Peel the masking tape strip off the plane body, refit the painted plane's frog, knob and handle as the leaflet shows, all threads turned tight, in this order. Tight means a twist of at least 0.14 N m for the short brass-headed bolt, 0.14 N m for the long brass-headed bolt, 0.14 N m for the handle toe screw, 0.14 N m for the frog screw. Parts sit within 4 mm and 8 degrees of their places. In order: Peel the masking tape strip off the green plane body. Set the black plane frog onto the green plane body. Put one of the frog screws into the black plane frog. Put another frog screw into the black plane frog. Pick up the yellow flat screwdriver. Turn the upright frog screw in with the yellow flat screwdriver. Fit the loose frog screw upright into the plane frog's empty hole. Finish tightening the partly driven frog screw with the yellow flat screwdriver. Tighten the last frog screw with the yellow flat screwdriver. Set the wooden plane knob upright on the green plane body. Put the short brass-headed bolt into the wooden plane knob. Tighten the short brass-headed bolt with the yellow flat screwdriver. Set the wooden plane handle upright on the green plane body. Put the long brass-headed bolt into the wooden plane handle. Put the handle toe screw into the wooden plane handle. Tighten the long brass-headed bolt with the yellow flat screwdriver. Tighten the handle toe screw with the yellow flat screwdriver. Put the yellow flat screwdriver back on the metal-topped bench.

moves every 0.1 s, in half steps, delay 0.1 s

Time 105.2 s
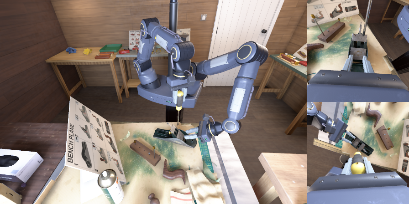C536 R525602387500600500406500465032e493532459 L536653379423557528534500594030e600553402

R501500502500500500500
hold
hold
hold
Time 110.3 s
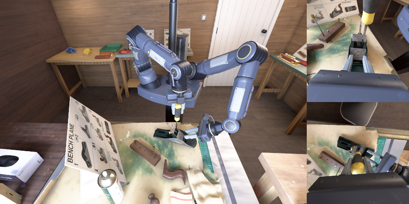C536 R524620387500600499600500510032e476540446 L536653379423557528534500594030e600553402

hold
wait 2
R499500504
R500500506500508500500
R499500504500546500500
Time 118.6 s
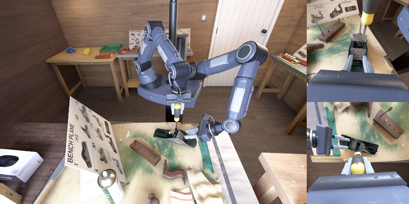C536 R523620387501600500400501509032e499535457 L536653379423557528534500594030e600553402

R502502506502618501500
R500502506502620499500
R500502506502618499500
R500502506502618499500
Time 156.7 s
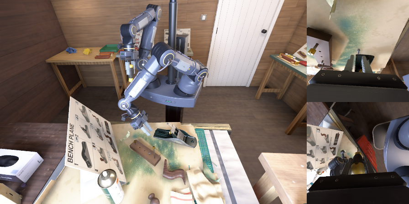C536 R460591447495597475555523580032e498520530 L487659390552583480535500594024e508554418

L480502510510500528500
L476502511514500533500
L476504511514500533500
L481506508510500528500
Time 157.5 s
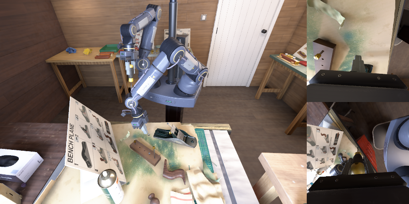C536 R460591447495597475555523580032e498520530 L480662392524597490535501594000e518549412

L508504500
L510498497
L510496497
L512496497
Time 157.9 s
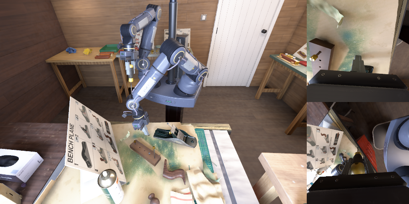C536 R460591447495597475555523580032e498520530 L482664392524597491535501594000e518549411

L510498499
L510498499e510500491
L510498497e510500491
L510496497
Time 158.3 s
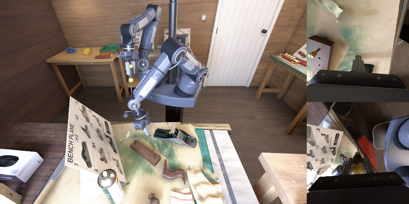C536 R460591447495597475555523580032e498520530 L483664391524597491535501594000e520549411

L508496500
L508494500
L506492498
L504488501
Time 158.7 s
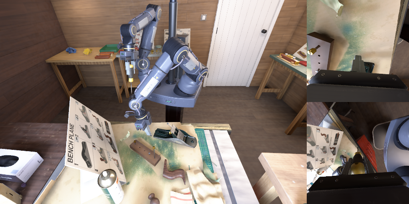C536 R460591447495597475555523580032e498520530 L485663391524597491535501594000e521548410

L502484501499500498522
L506486500495500485500
L510492497489500470500
L513498496484500459500
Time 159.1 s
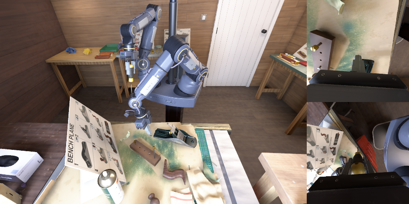C536 R460591447495597475555523580032e498520530 L486660390528596490535500594000e521547411

L513498496483500457500
L510498499487500470500
hold
hold
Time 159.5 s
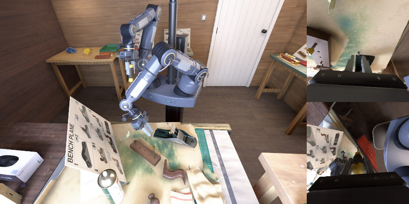C536 R460591447495597475555523580032e498520530 L488660390552583481535500594022e508554417

hold
L502502499
L504506499500500500497
L506508498500500500497
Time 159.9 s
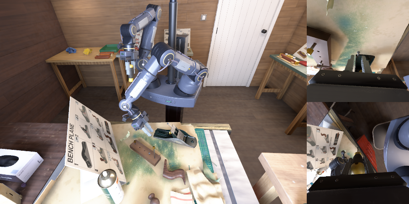C536 R460591447495597475555523580032e498520530 L488660390553583480535500594022e508554417

L506508500
L506508500
L504508501
hold
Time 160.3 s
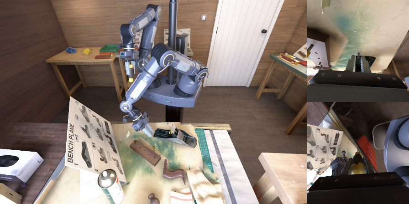C536 R460591447495597475555523580032e498520530 L489662389553583480535500594019e508555417

hold
hold
L502500501500500500497
hold
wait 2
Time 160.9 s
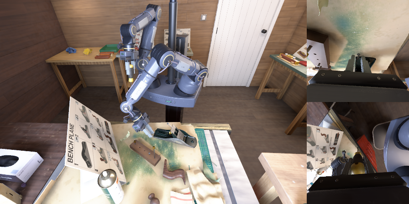C536 R460591447495597475555523580032e498520530 L489663389553583480535500594018e507556417

L501498502500500500497
hold
L501498502500500500497
hold
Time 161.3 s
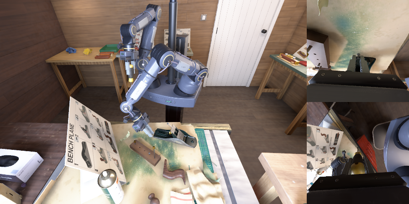C536 R460591447495597475555523580032e498520530 L489663389553583481535500594013e507556417

L502498499500500500497
hold
L502500501501500502497
hold
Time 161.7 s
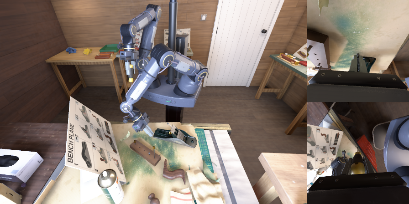C536 R460591447495597475555523580032e498520530 L489663389553583481535500594004e507556417

hold
L502498501500500500507
hold
hold
hold
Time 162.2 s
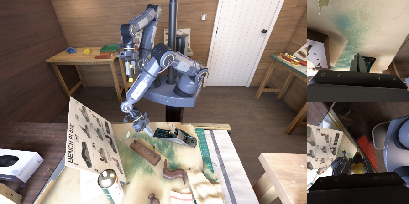C536 R460591447495597475555523580032e498520530 L489663389552583481535500594003e508555417

hold
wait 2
L493490504
L486482508
L482482510503500512500
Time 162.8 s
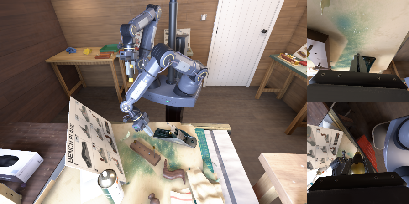C536 R460591447495597475555523580032e498520530 L488662389552583481535500594004e508555417

L484490509509500522500e537476483
L490498507513500536500
L490502507517500543500
L490502507518500547500
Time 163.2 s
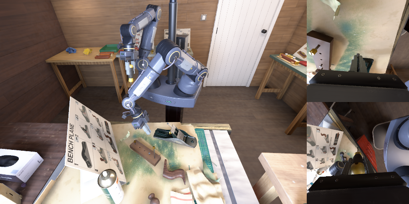C536 R460591447495597475555523580032e498521531 L485661391536592486535501594004e514551415

L488502508518500547500
L488502508518500547500
L490502507520500546500
L490502507520500546500
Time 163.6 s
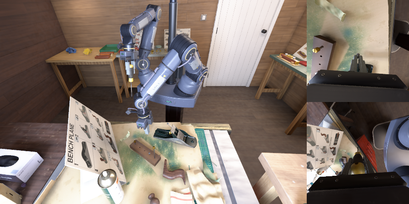C536 R460591447495597475555523580032e498521531 L482661392504600498535501594004e529545408

L492502507517500545500
L495504504515500537500e578522452
L499506502512500532500
L501508502510500528500
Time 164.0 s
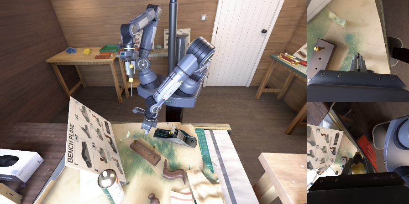C536 R460591447495597475555523580032e498521531 L481662393475596509535500594004e545547399

L502508501509500524500
L502506501506500515500
L501506502
hold
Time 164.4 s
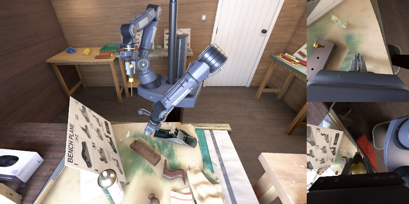C536 R461591447495597475555523580032e498521531 L481664393462591514535500594004e556553393

hold
hold
L502500501500500500518
hold
hold
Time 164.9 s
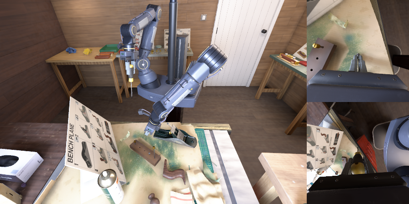C536 R460591447495597475555523580032e498521531 L481664393462591514535500594004e556553392

L501498502
hold
hold
hold
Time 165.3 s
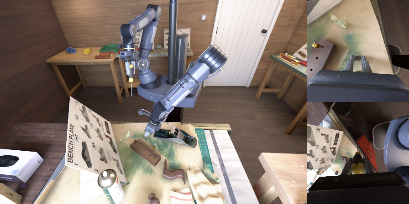C536 R460591447495597475555523580032e498521531 L481664393462591514535500594022e556553392

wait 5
L497486503
L493476506499500498500
L495478506490502482500
L501490502483506463500e420458547
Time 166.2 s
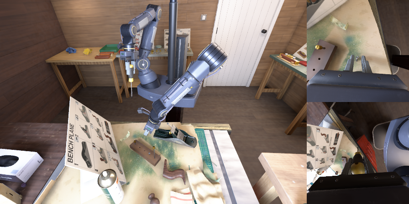C536 R461591447495597475555523580032e498521531 L480662393463592514535500594022e556552393

L500496500478508452500e396464558
L504498499475506449500
L504496499471508446500
L506494498471508446500e396506558
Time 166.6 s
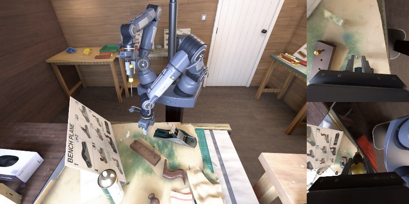C536 R460591447495597475555523580032e498521530 L481661393496600500539502592022e537545404

L506496498473508445500
L506496498473508445500
L504494499474508447500
L504496499475506451500
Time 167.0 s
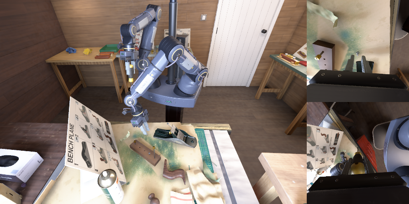C536 R460591447495597475555523580032e498521530 L482660392533593482545501589022e517548414

L502504499484504467500
L502512499
L502510499
hold
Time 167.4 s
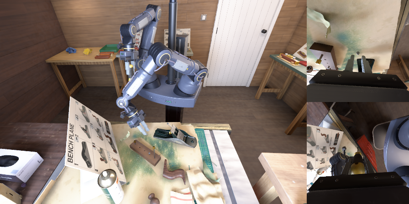C536 R460591447495597475555523580032e498521531 L482661392550583473548500588022e505555421

hold
hold
L502502501500498500496
L502506499
L500508500500496500500
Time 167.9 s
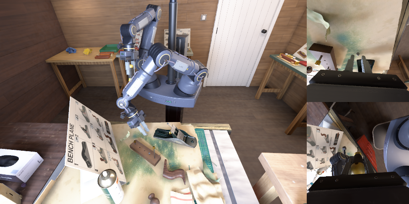C536 R460591447495597475555523580032e498521531 L482662392550583474547500588022e504556421

L500508500500496500500
hold
hold
hold
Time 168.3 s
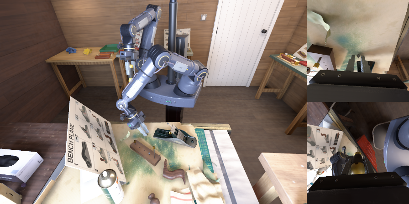C536 R460591447495597475555523580032e498521531 L482664392550583475545500589018e503557421

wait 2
L501500502
L501502502
L501504502
L502504501
L502504501
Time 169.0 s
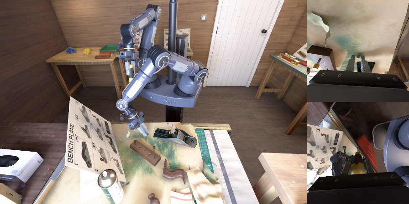C536 R460591447495597475555523580032e498521531 L481664392550583475545500589018e503558421

L502498501
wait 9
L502498499501500502497
hold
L502498501
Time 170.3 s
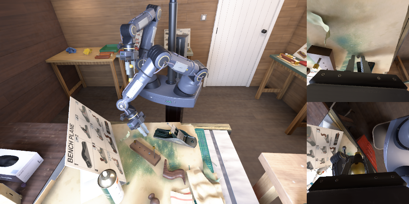C536 R460591447495597475555523580032e498521531 L481664392550583475545500589018e503558421

hold
L501498502
L501498502500500500497
hold
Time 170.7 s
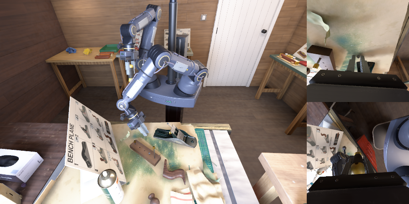C536 R460591447495597475555523580032e498521531 L481664392550583475545500589012e503557420

L502498501500500500497
hold
hold
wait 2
L501488502500500500497
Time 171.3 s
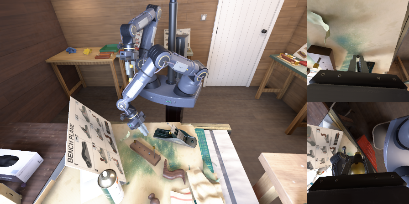C536 R460591447495597475555523580032e498521531 L482664392550583475545500589010e504557420

L502476501
L502468501
L502468501501498502500
L503460503506494515500
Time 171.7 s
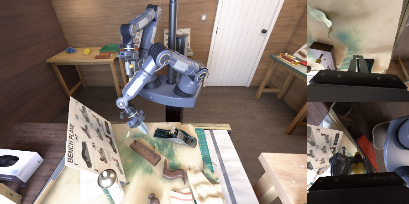C536 R460591447495597475555523580032e498521531 L482660392550583475545500589009e505555421

L505450503513488530500
L504442501518484540500
L504444501519484542500
L502462501512490528500
